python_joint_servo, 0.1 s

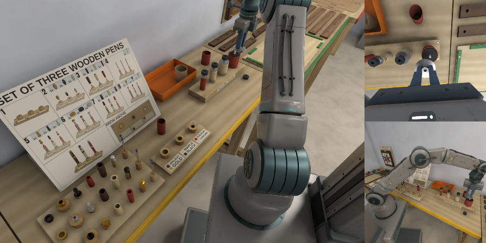R joints 82 47 1 61 -1 72 -55, 162 -640 1012, 0 -1 -100, -44 -90 1, 17. Torso joints 524. Base. Camera 217 312 1495, 12 -67 -73, -97 -23 5
arm.servo_j([1.423, 0.813, 0.020, 1.071, -0.016, 1.250, -0.952])
arm.gripper.move(0.017)
torso.move(0.524)
base.move(0.000, 0.000, 0.000)

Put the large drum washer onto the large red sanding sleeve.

arm.servo_j([1.407, 0.913, 0.019, 0.910, -0.016, 1.310, -0.940])
arm.gripper.move(0.000)
